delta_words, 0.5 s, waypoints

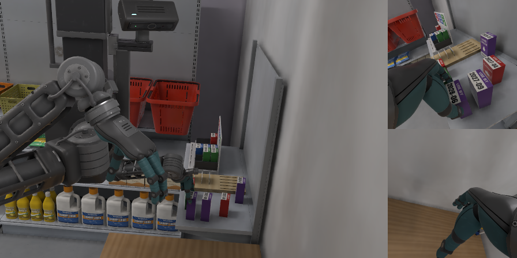R -85 389 648, 1 100 0, 90 -1 -43, 96, tips 15 -12 123, 21 106 124, 4 106 125, -13 107 122. L 47 852 1355, 27 96 -3, -12 0 -99, 39, tips 15 -10 124, 15 -83 125, 6 -43 74, -10 -40 66. Base. Camera 953, 3 38 92, 100 -7 0

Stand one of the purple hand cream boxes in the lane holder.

L right 0 close 22t500486499i501516499m500500497r500500498
